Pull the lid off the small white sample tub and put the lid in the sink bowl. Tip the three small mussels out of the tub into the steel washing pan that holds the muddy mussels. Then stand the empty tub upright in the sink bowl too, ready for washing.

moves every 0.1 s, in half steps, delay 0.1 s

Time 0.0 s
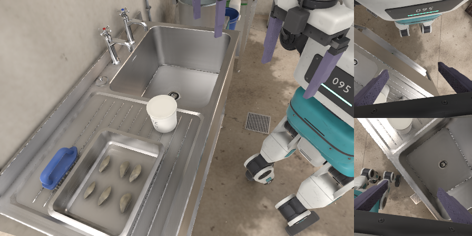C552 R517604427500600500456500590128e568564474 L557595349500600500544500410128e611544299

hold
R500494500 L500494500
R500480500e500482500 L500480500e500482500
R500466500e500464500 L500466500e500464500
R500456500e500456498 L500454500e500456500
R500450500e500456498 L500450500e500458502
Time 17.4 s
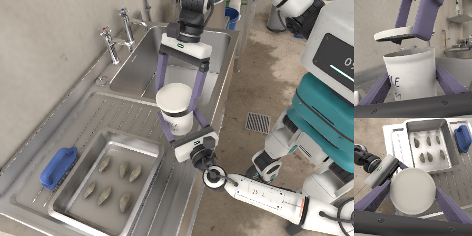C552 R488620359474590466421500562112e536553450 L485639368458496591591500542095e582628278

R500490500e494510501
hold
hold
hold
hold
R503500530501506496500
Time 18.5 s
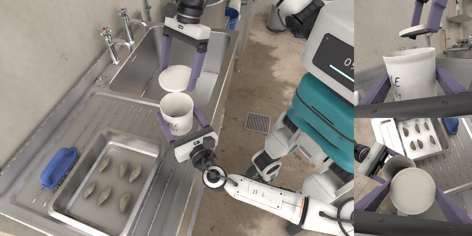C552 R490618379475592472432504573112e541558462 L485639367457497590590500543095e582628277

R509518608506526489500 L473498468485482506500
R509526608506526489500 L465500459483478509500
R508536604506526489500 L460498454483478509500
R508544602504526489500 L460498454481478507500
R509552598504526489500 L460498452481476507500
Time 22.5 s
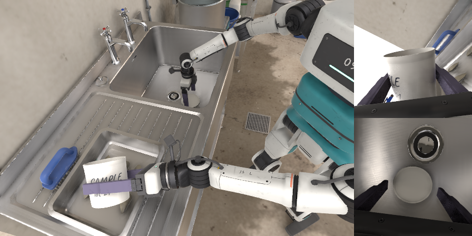C552 R498738471503600499531500595128e564639477 L436633303400509496506583555095e573607284

R500402498500498500500e512438541 L500500500429506497500
R497394496498496502500e512430539 L500500500433506498500
R496392490499492504500e513434532 L500500500443504497500
R498394484499490506500e520452525 L500508500453504497500
R495394483497488507500e525476516 L500518502459504498500
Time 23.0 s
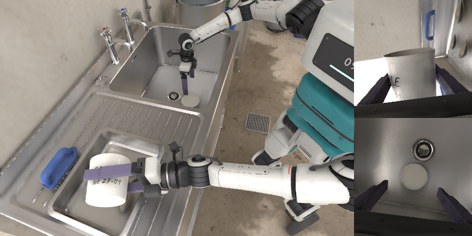C552 R498711470500600499526501596128e567622487 L436633303400509496509600498095e571600287

R495394481497484509500 L500524502463504498500
R493396479498482510500 L500524502463502498500e498514510
R493396479498482510500 L500522502464502500500
R492396477498482510500 L500522500465504499500
R492396477498484510500 L500520500467504499500
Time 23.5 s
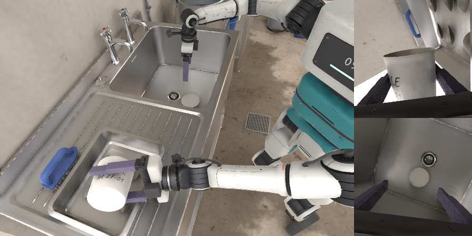C552 R496681464490599496511505599128e574619490 L436640304400509496510592462095e570603290

R493400479498484510500 L500516500471502498500
R494420485499486508500 L500514502477502497500
R496446488499490504500 L500510502484500499500
R497472494498496502500 L500506500490500500500
R500492498
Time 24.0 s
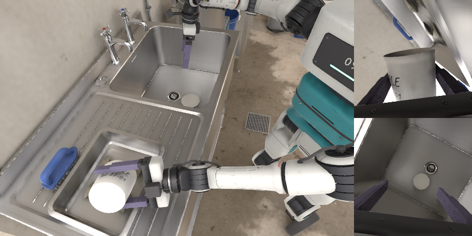C552 R495660459483598493498507600128e572618490 L436643304401509496510581442095e570604293

hold
hold
R496488490500498502500 L500482500514500500500
R495474479499494504500 L500464498527498502500
R493460465499490506500 L499452496533496501500
R492452459499488506500 L501454496541496502500
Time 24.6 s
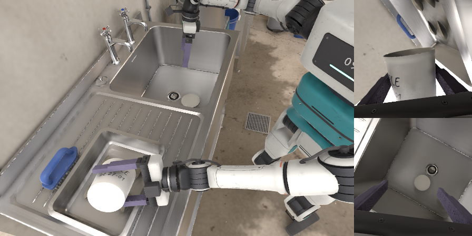C552 R494657457482598492496507600128e571617490 L436640304400509496510586450095e570602291

R491446453499488506500 L500470498561496503500
R490444451499488506500 L500490500582494504500
R488444451497488509500 L500500500590492504500
R488444451497488509500 L500500500592492504500
R490444449497488509500 L500498498592492504500
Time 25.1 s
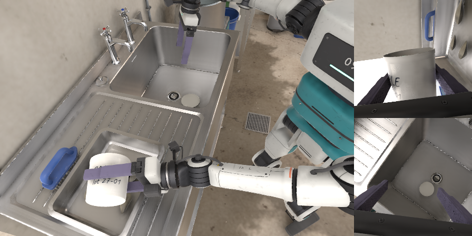C552 R492642444476596489484507598128e564610489 L436633303401509496509599512095e572603285

R490446447497486509500 L500500500592492504500
R487450445497486509500 L500500500592490504500
R487454443499486508500 L500500500592490504500
R489456439497486509500 L500500500592492504500
R488458437497486509500 L503500504586494505500
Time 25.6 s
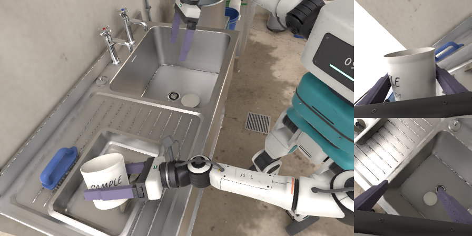C552 R489628429470594484471507595128e556598487 L436633303401509496502552585095e574613284

R486462435497486509500 L510502525555504502500
R486466433497486509500 L518506550520514501500
R487472431497486509500e476458477 L528508575507524503500
R487476429497486509500e476462475 L535512594507530505500
R487478427498486510500e476464473 L538512601507532503500
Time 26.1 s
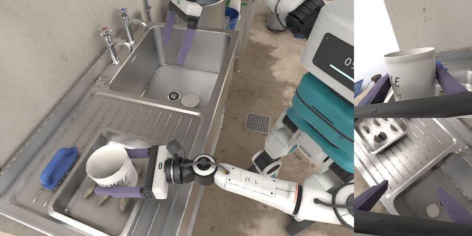C552 R485617411465591478458506591128e549584482 L440635313401508508509511599095e577621281

R487482427498486510500 L540512601507532503500
R486488425497486509500 L540512601507534503500
R484492426497486509500 L540512601509534505500
R484496426497486509500 L540512601509532503500
R487498427497488509500 L542512599507532503500
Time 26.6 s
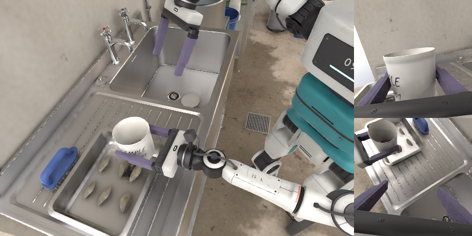C552 R481613390461588472446503584128e542573473 L451638341408503538539505592095e581631283

R487498431497488509500 L541510597507532503500
R489498439497488509500 L538510591507530503500
R493498453497492507500 L531508572507524503500
R495498470499496504500 L522506549505516503500
R498500486498498502500 L510502525502508502500
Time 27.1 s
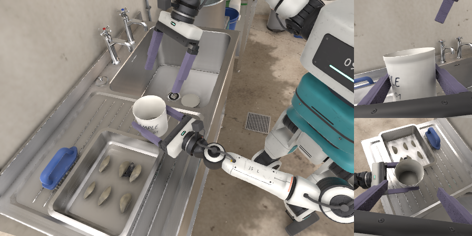C552 R478613372458585466437500578128e537566463 L461641366422498562562501578095e582639292

R499500496
R500500500 L500500500
hold
R498502498
R489520494
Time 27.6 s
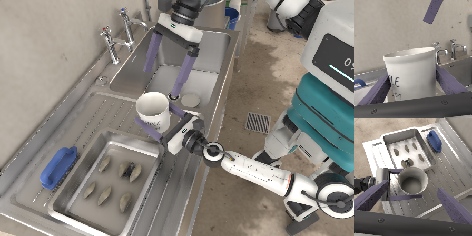C552 R478613370458584465437500577128e536565462 L463641369424496565565500576095e582640294

R480540487e484512486
R471556480e477516479
R466564475
R470558476
R479548481500500500495
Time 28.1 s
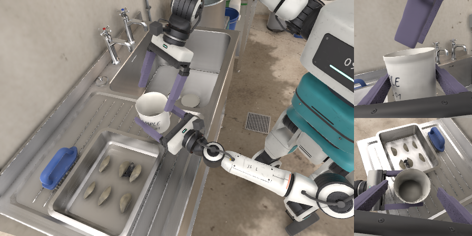C552 R471626365458584466437500577128e532568457 L463641369424496565565500576095e582640294

R481536485e492488477
R484530488e497482478
R491514493e498490488
R498504498500500500495
hold
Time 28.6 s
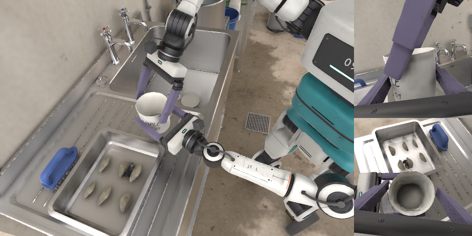C552 R467634362458584466437500577118e529566451 L463641369424496565565500576095e582640294

R502500500500500500495
hold
R500500500500500500495
hold
R500500500500500500495
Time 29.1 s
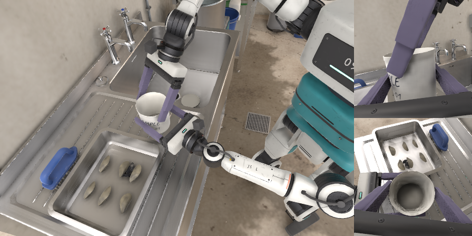C552 R467634362458584466437500577108e529566451 L463641369424496565565500576095e582640294

hold
R498500502500500500495
hold
R500500502500500500495
hold
hold
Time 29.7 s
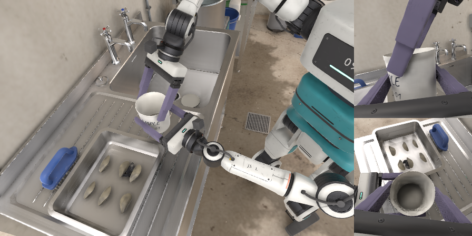C552 R467634362458584465437501577103e529566452 L463641370424497565565500576096e582640294

R500502500500500500505 L500500498500500500532
hold
hold
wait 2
R500498500500500500505
R496498503500500500505 L504500497
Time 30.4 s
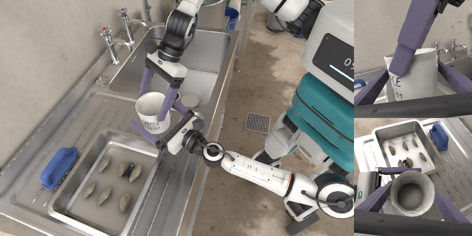C552 R467634362458584465437501577101e529566452 L463641369424497565565500576128e582640294

R478494518500502502505 L518498485
R461492536500504500500 L534496470
R453488562500508500505 L550492458
R454488584500512500500 L561486448500500498500
R473492597500516500500 L562474442497496496500
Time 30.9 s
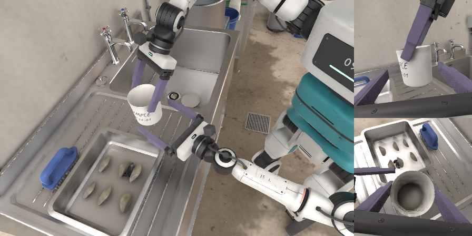C552 R459632373457584467440500580100e530568455 L471640362424497565565500576128e587641283

R494498604500518502500e534530565 L554462443495492493500
R512500605502516502500e541540570 L537450452492486485500e496370410
R521502606502516500500 L520444458489480481500e482338436
R522506606500518498500 L510448462487478482500
R522506604500518498500 L507450465487480482500
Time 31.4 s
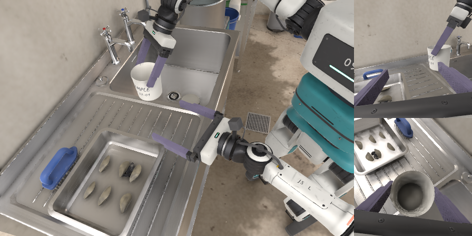C552 R459632402452584474453500589100e541577473 L482628348416510553554499584128e590615258

R524510604502518500500 L504460473490484485500
R524518602502516500500 L503474483492490489500
R521532598502516500500 L501488492
R521546594502518498500 L500496498498498498500
R519562582502516500500e551580518 L500500500
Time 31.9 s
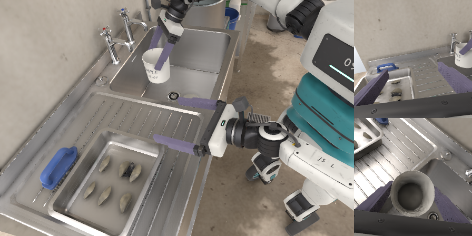C552 R465637430448584482468500595100e555598487 L483620342413522543544500590128e589588257

R515576569500514500500
R510588553502512500500
R508596537502508500500
R505602521500506500500
R504604512500506500500
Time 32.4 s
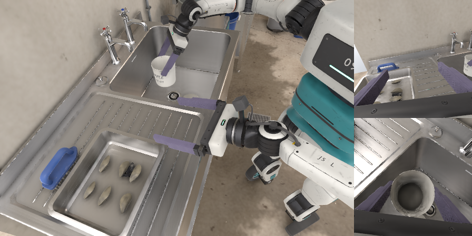C552 R469661445447584488479500598100e568616490 L483620342412522543544500590128e589587257

R501604506500504500500
R500602502500502500500
R500602500500502500500e490496498
R500602498500504500500e483500495
R500604500
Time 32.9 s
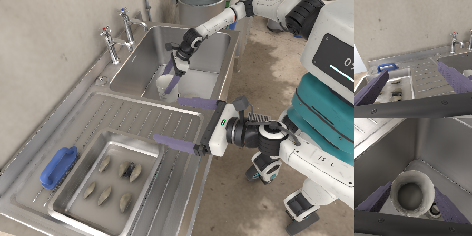C552 R469690446447584491482500598100e569619489 L483620342412522543544500590128e589587257

R500602502498502500500
R500596502498502500500
R500588500500502500500
R500572498
R500556498e508550476
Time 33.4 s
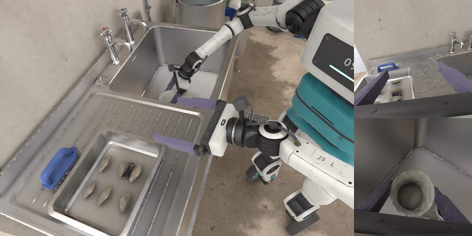C552 R469717446447584491484500599100e566629484 L483620343412522543544500590128e589587257

R502544500e507538481
R500536500
R500520500
R500506500
hold
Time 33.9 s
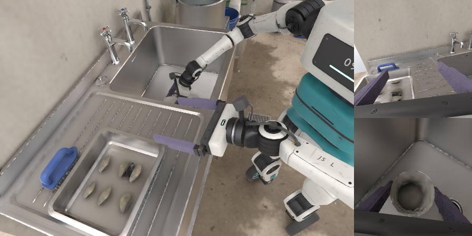C552 R469726446447584491484500599100e567638480 L483620342412522543544500590128e589587257

hold
R500502500500500500528
hold
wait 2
R500498500
hold
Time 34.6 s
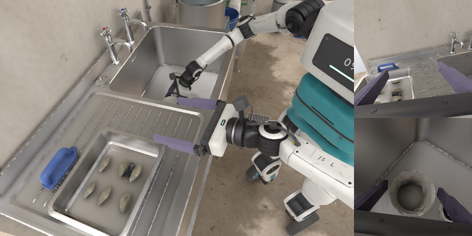C552 R469727446447584491484500599128e567639479 L483620343412522543544500590128e589587257

R500484500
R500460500
R498432502500502498500
R494412503499504496500
R489404506498508490500e475436520
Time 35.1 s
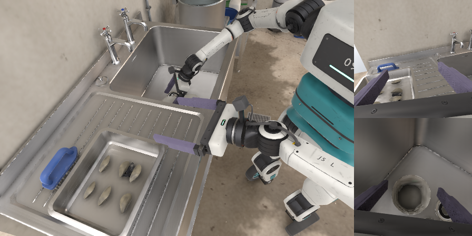C552 R469715446447584492485500599128e567632483 L483620343412522543544500590128e589587257

R481408511499514480500e460448504
R474416514500518474500e450466490
R471426519500522472500e447498474
R473434518498522472500e445522460
R474436514498522472500e437524449
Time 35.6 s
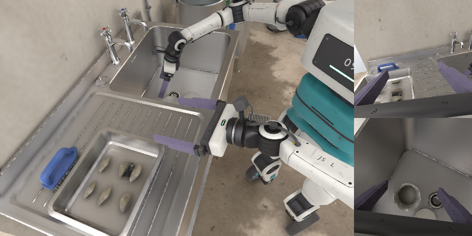C552 R462692450465594498502503600128e556621483 L483620342412522543544500590128e589587257

R474436514500522472500
R472434514500520472500
R476438512500518476500
R481450507499516482500
R489468506500510490500
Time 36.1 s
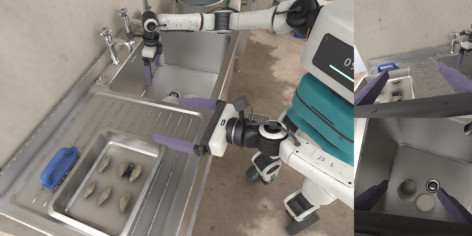C552 R456675454490599501521501598128e537623466 L483620342412522543544500590128e589587257

R494486503501504496500
hold
hold
hold
hold
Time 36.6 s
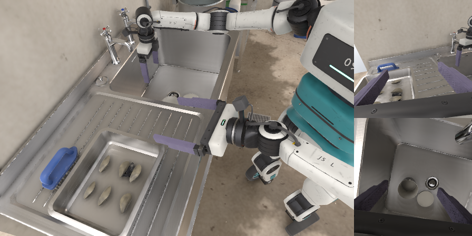C552 R455672454494600502524500597128e532621462 L483620342412522543544500590128e589587257

hold
hold
hold
hold
hold
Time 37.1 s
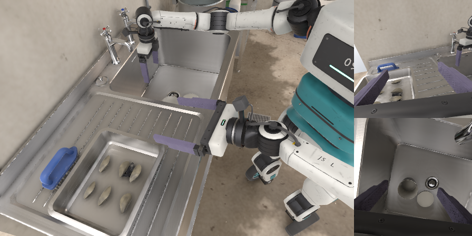C552 R455672454493600502524500597128e532621462 L483620342412522543544500590128e589587257

done
